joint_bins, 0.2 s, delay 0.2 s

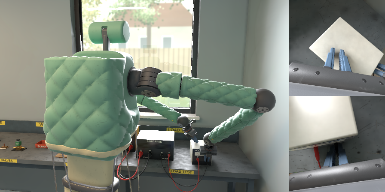R joints 57 81 -104 114 -146 31 -129, 559 -510 56, 43 11 -89, 25 -97 0, 10. L joints 78 -8 -114 82 -136 46 -111, 678 -415 140, 40 -43 -81, -73 -68 0, 14. Torso joints 896. Base. Camera -1014 -616 762, 93 34 -16, 35 -94 0

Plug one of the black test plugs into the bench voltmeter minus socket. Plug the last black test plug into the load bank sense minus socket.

128 128 128 128 128 128 128 55 128 128 128 128 128 128 128 32 128 128 128 128
